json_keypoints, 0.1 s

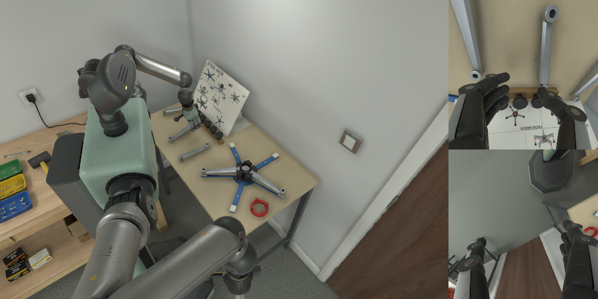R 307 -411 327, 0 0 -100, 10 100 0, 126, tips 0 -75 145, 23 74 147, 0 74 147, -23 74 147. L 306 521 122, 8 19 -98, -41 90 14, 47, tips 0 33 145, 23 -31 146, 0 -32 146, -23 -32 147. Base. Camera 226 -628 1165, 15 65 -74, 97 -23 -1
{"right": {"points": [307.4, -411.0, 447.3, 300.0, -483.4, 327.2, 314.3, -338.0, 327.5], "thumb": [0.0, -75.3, 145.1], "index": [23.0, 73.6, 146.7], "middle": [0.0, 73.6, 146.7], "ring": [-23.0, 73.6, 146.7]}, "left": {"points": [297.1, 497.5, 239.8, 292.8, 550.9, 127.3, 320.2, 490.2, 117.5], "thumb": [0.0, 33.3, 144.7], "index": [23.0, -31.3, 146.2], "middle": [0.0, -31.8, 146.1], "ring": [-23.0, -31.8, 146.8]}, "base": [0.0, 0.0, 0.000]}

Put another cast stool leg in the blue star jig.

{"right": {"points": [307.4, -411.1, 447.3, 300.0, -483.4, 327.1, 314.3, -338.0, 327.4]}, "left": {"points": [274.9, 529.1, 226.6, 261.4, 584.6, 115.9, 294.3, 526.8, 103.5], "thumb": [0.0, 33.6, 144.7], "index": [23.0, -30.7, 146.1], "middle": [0.0, -31.2, 146.1], "ring": [-23.0, -31.9, 146.7]}}
